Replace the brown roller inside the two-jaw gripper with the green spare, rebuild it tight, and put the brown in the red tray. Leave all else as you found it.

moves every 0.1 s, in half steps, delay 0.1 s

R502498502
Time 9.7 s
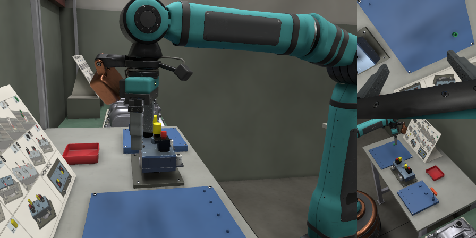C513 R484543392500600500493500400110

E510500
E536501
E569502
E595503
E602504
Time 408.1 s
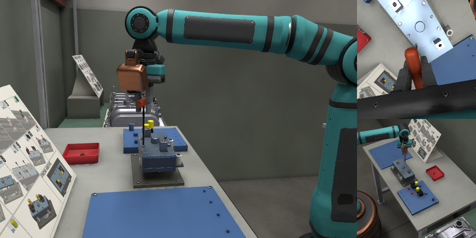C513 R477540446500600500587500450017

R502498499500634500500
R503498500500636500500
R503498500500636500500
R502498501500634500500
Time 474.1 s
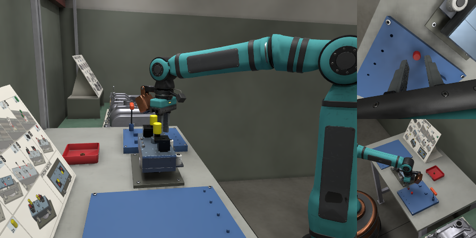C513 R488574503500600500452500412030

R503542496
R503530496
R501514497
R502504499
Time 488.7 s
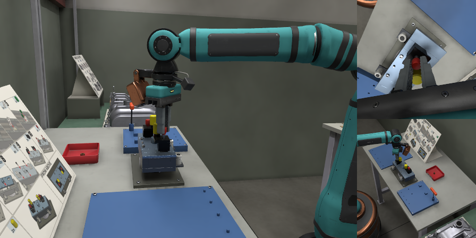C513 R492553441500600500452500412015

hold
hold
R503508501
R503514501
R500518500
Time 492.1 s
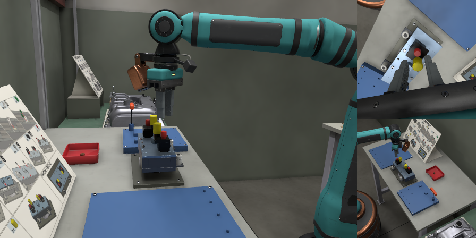C513 R495535442500600500452500412043

R541438507500500500540
R523468505500500500540
R513486502500500500527
R504496500
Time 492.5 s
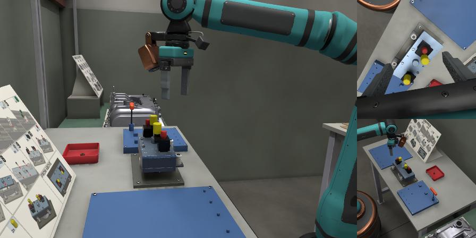C513 R500527443499600500452500412110

hold
hold
hold
hold
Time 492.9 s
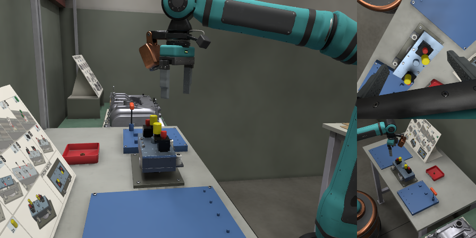C513 R500527443500600500452500412110

hold
hold
hold
hold
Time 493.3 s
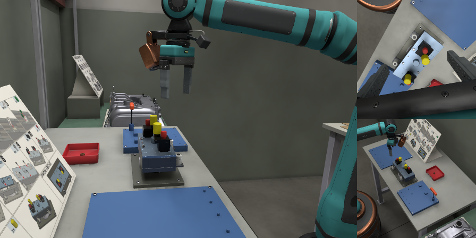C513 R500527443500600500452500412110

done
